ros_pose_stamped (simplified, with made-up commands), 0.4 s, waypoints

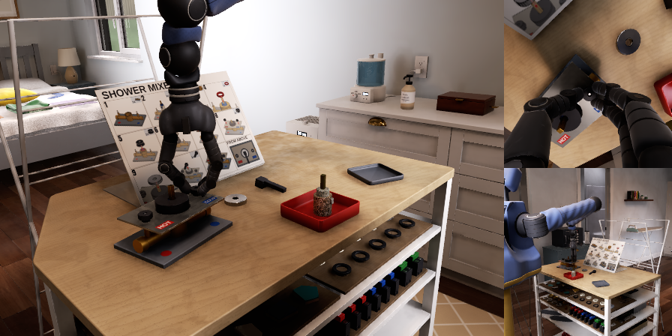R 784 42 90, -2 -1 -100, -81 -59 2, 12, tips 0 -18 176, 15 16 177, -15 16 178. Camera 233 694 420, 50 -80 -33, -85 -52 -4
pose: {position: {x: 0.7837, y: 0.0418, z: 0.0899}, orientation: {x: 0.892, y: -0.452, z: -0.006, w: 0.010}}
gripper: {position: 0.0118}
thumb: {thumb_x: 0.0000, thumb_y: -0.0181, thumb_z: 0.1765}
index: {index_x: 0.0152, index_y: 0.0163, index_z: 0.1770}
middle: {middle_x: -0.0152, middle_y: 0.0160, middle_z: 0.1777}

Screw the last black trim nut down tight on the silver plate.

pose: {position: {x: 0.7826, y: 0.0398, z: 0.0900}, orientation: {x: 0.660, y: -0.751, z: -0.009, w: 0.009}}
gripper: {position: 0.0003}
thumb: {thumb_x: 0.0000, thumb_y: -0.0037, thumb_z: 0.1709}
index: {index_x: 0.0152, index_y: 0.0077, index_z: 0.1736}
middle: {middle_x: -0.0152, middle_y: 0.0065, middle_z: 0.1740}
